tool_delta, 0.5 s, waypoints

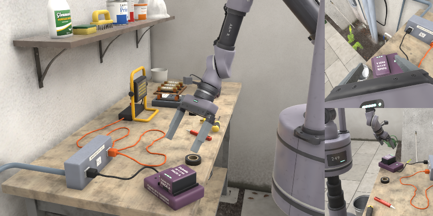R 52 435 940, -46 81 -35, -60 0 80, 110. Camera 624, -1 33 95, 100 2 0

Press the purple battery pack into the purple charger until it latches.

done
